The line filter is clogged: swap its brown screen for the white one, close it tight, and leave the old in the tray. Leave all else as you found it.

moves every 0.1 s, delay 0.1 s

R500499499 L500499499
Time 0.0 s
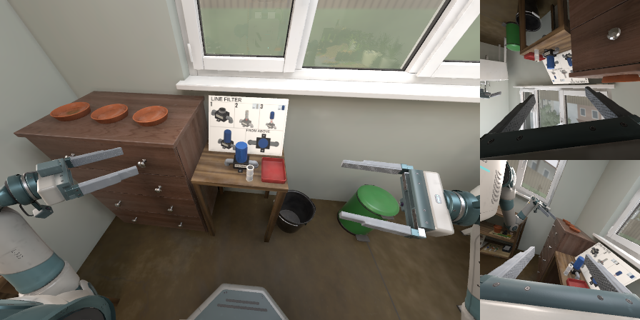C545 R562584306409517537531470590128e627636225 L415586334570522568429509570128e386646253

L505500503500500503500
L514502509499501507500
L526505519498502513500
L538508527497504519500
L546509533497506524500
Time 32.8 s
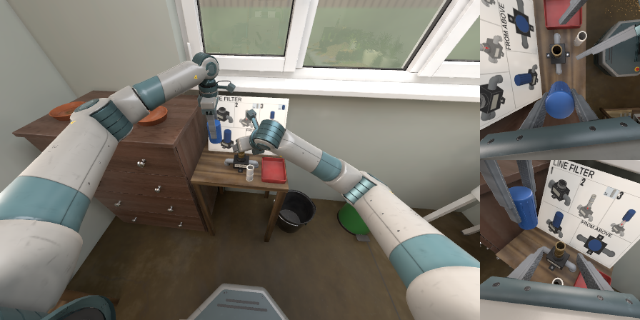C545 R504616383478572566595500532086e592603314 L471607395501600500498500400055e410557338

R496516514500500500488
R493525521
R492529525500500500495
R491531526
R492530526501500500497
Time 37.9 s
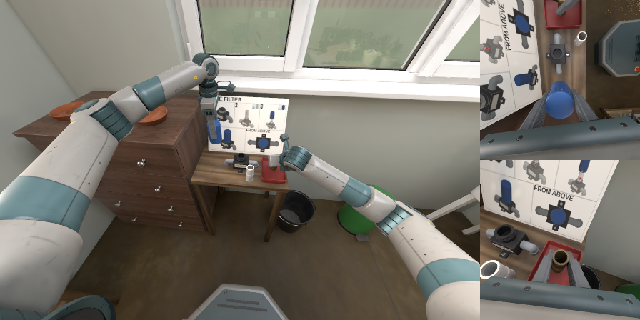C545 R540642387492572569599500511032e614614295 L471607396501600500498500400055e409557338

hold
R500500499
hold
hold
R500500499500500500532
hold
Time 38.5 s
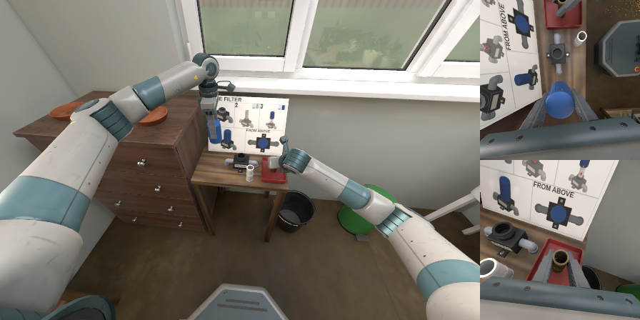C545 R540644387492572569599500511033e614615294 L471607396501600500498500400055e409557338

hold
hold
R500494495500500500505
R501485487
R503474476500500500509
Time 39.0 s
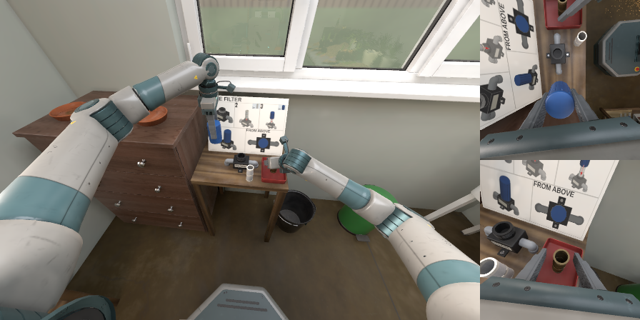C545 R540644387492572569599500511069e614615294 L471607396501600500498500400055e409557338

R504463465e514487499
R498458457500499500507
R487459453500496500500
R470469454499493500500
R452483461499490500500
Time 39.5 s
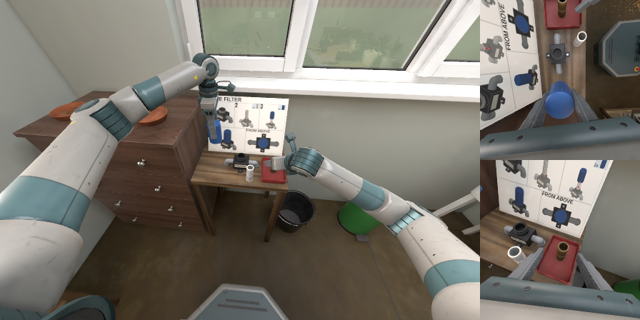C545 R539630372491571569599500513085e618611293 L471607396500600500498500400055e409557338

R443495469499488500500
R443503475500488500500
R452504481500490500500
R464503486500493500500
R476501490500495500500e486501508
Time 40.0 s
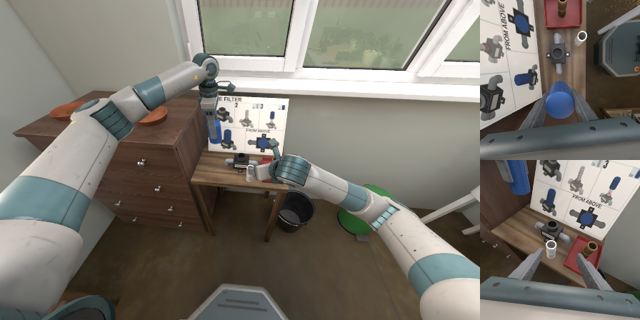C545 R519628361481572567596500528085e608614299 L471607396501600500498500400055e410557338

R486500494
hold
R498500498
hold
hold
R497508506500500500495
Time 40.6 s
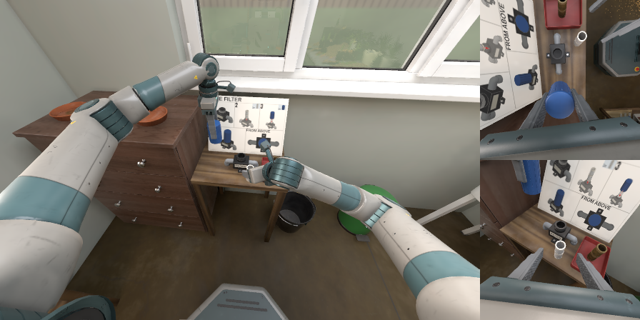C545 R514629359478572566595500531085e604614301 L471607396501600500498500400055e410557338

R494516514500500500489
R491524522
R490528526500499500495
R490529527
R490529526500500500497
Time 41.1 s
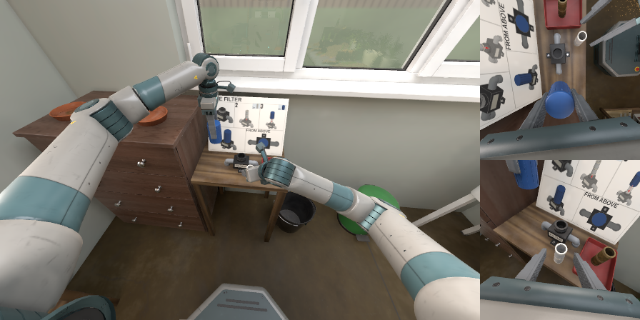C545 R511637366478572566595500531069e603617300 L471607396501600500498500400055e410557338

R491525522
R493520517
R495512510
R498505505
hold
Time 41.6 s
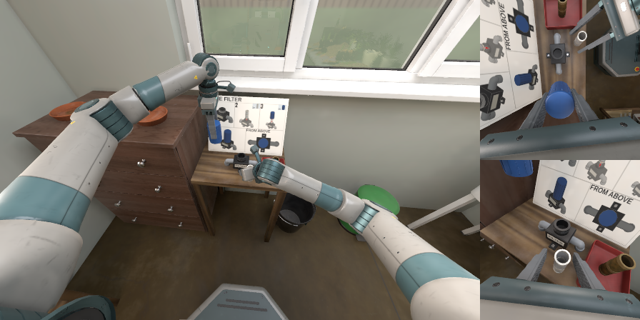C545 R508646374479572566595500531066e599620300 L471607396501600500498500400055e410557338

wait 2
R502499500
R504498501500500500460
R504498501500500500460
R502498500500500500460
R500499499500500500468
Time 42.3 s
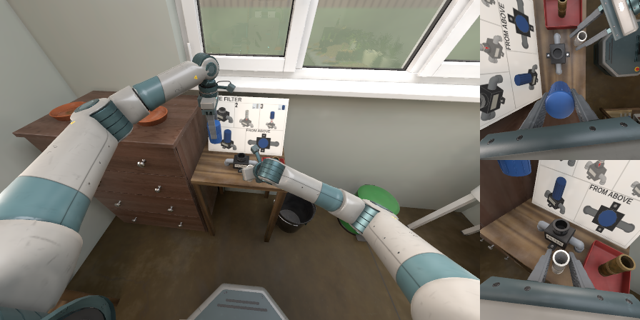C545 R509646375479572566595500531032e599619300 L471607396501600500498500400055e410557338

R500498499
R500490499
R500480499
R500469499
R500464499
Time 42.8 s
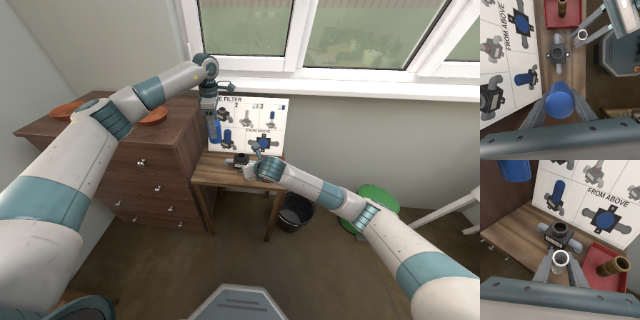C545 R509642375479572566595500531032e599618301 L471607396501600500498500400055e410557338

R500464499
R500470499e500484512
R500480499
hold
hold
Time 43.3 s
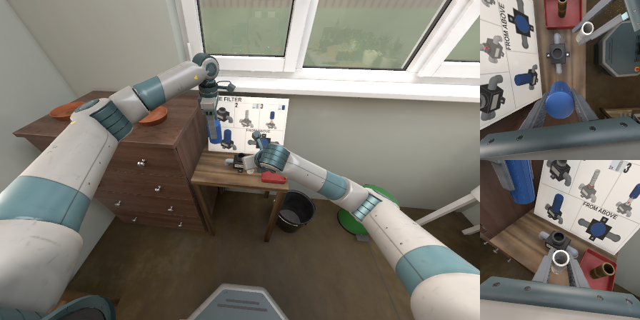C545 R509631375479572566595500531032e599612306 L471607396501600500498500400055e410557338

hold
hold
R498490503
R495482510
R490476523
R484478534500499500500
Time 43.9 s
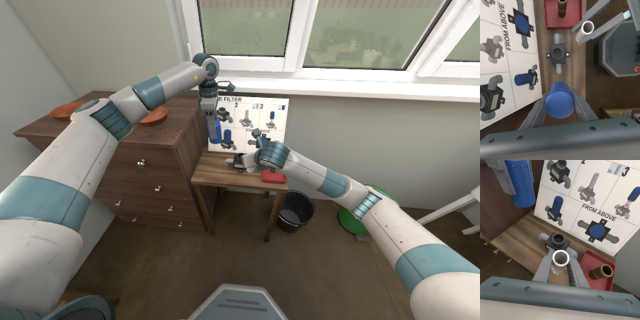C545 R508628376478572566595500531032e598611307 L471607396501600500498500400055e409557338

R480483544
R478491547
R481500543501499501500
R484507535
R490513522
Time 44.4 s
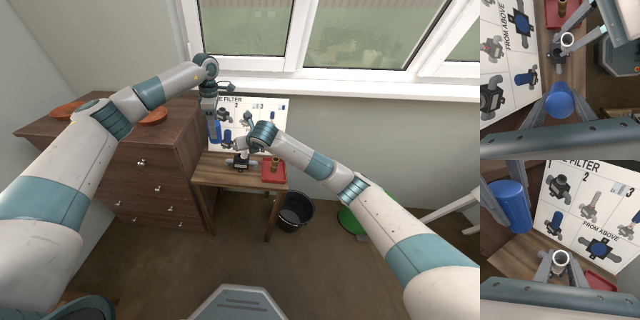C545 R501623393478573565595500532032e588604315 L471607396501600500498500400055e410557338

R495514511
R499511503
hold
hold
hold
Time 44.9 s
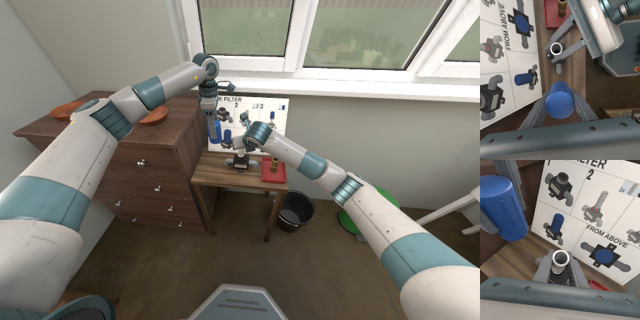C545 R499628399477572566595500533032e585605316 L471607395501600500498500400055e410557338

hold
R500500499
R500502499
R500504499
R500505499
R500505499
R501505498
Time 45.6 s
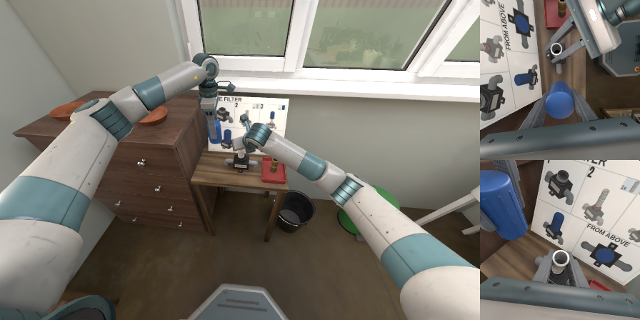C545 R498629399477572566595500533032e585606315 L471607395501600500498500400055e410557338

R500507499
R500508499 L500500499
R500505499
R500505499
R500505499
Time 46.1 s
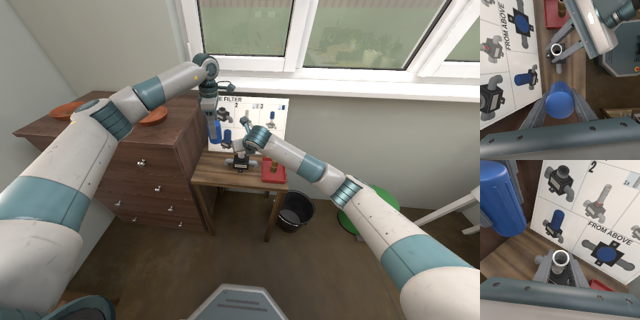C545 R499632399477572566595500533032e585607314 L471608395501600500498500400055e410557338

R500506499
R500505499
R500505499
R500504499
hold
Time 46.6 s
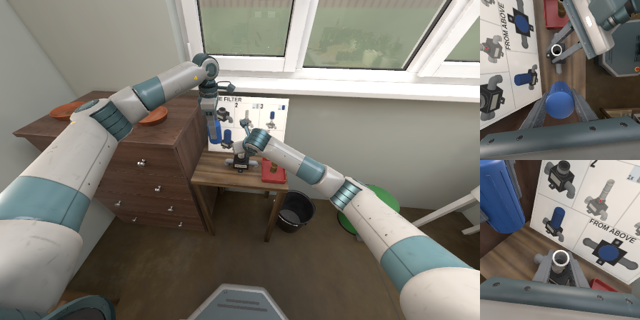C545 R499634399477572566595500533032e585609314 L471608395501600500498500400055e409557338

hold
R500501499500500500532
hold
hold
hold
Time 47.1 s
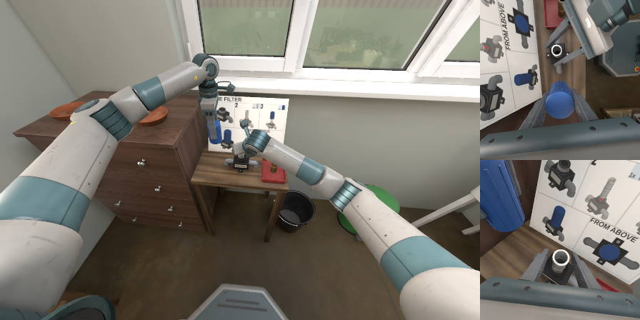C545 R499635399477572566595500533064e585609313 L471608395501600500498500400055e409557338

R501497498501500500506
R503490491
R506481483500500500510
R510469472
R514460464500500500512 L502498498
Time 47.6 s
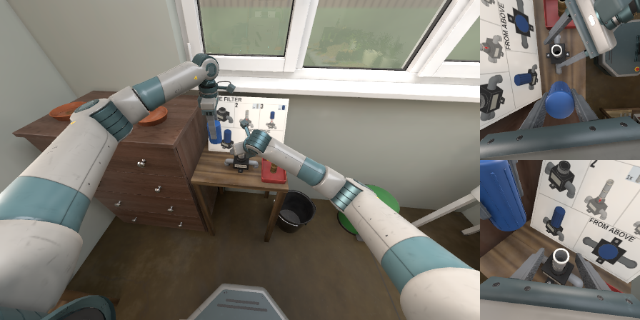C545 R499633397477572566595500533080e586609313 L471608395501600500498500400055e409557338

R519456458500501500500 L511498498
R524456455499502499512 L523498497
R532460455498503499500e527484499 L539499496
R540464455497505499512 L551499495
R547469457497506499500e537476496 L560499494
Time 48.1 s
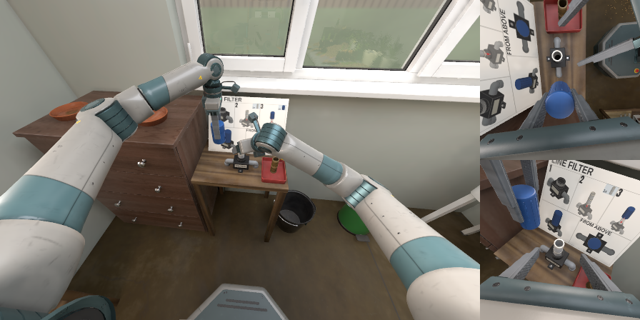C545 R507617381478572566595500531104e594604313 L477608395501600500498500400055e414557339

R549474458496507499509e543464496 L562500494
R546478463496507499500e545459495 L551509495
R541481467496506499503e542458494 L537520496500500500500
R531486474497505499500e532468494 L520531497
R522489481497503499500 L509537498
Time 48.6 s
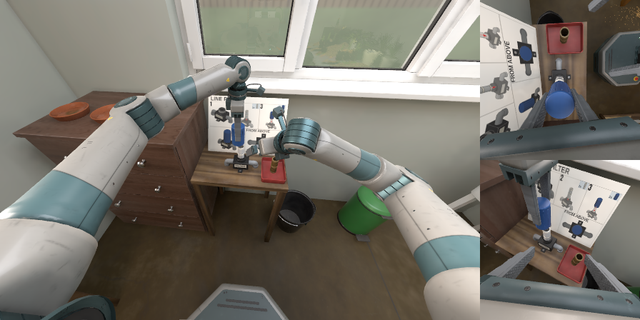C545 R524606365484574565597500523128e610592311 L498610393500600500498500400055e431558342

R513494489498502499500 L502539498
R506496494 L500537499
L499531499
L499524499
L499514498
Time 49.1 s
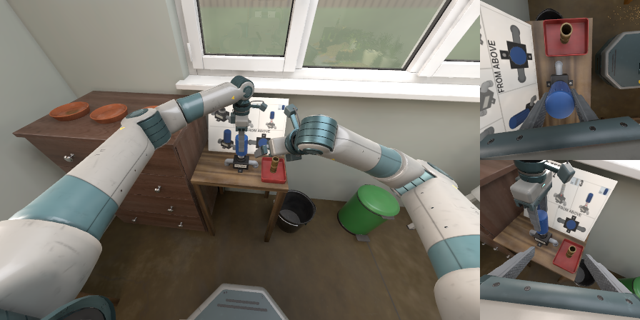C545 R531604360487576564598500520128e616586309 L501625393500600500498500400055e433566342

hold
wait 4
L499499499
R498499499
hold
L499499499
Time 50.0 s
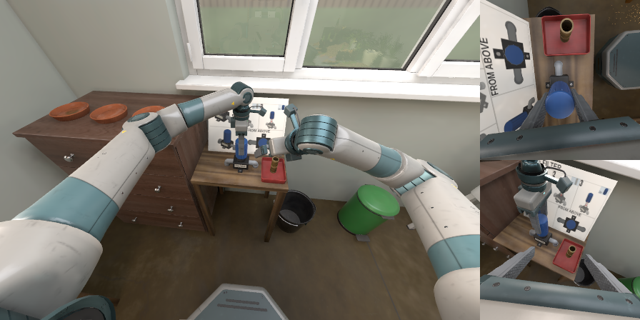C545 R530604360487576564598500520128e616586310 L500629393500600500498500400055e433568341

hold
hold
R500499499 L499500499
L499501500
L499503500
L499504499
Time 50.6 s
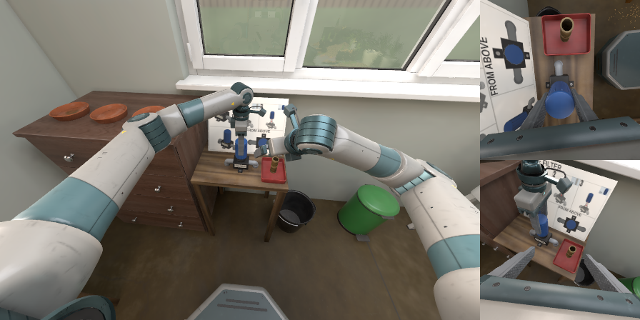C545 R530604360487576564598500520128e616586310 L500630393500600500498500400055e432568341

L499505499
L499505499
L499505499
L500505499
L500505499
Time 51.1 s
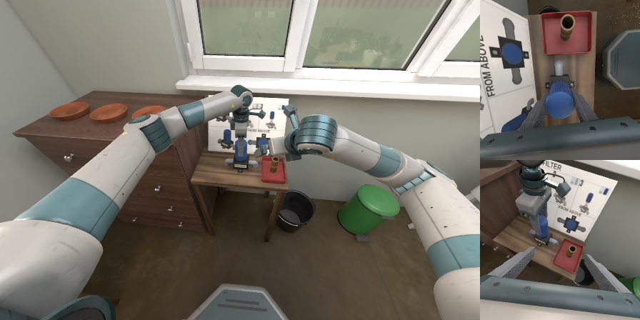C545 R530604360487576564598500520128e616586310 L500632393500600500498500400055e433570341

L500505499
hold
L499499499
hold
hold
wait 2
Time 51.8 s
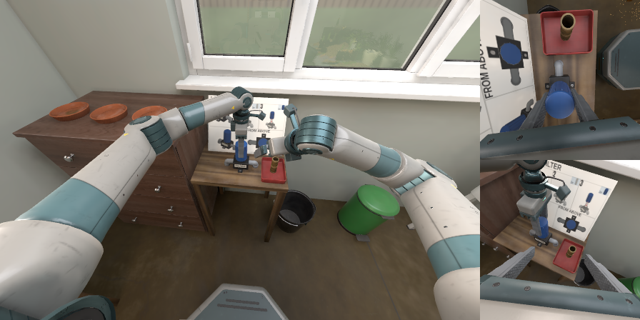C545 R530604360487576564598500520128e616586310 L500633393500600500498500400055e433570341

hold
L499499499500508500500
L499499499500519500500
L499499499500537500500
L499499499500553500500
L499499499500565500500
L499500499500570500500
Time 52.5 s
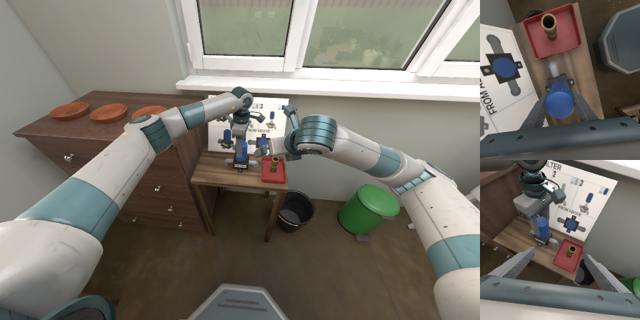C545 R530604360487576564598500520128e616586310 L500633393500600500465500406055e433569341

L499500499500571500500
L499500499500571500500
L499500499500571500500
L499500498500572500500
L499500498500572500500
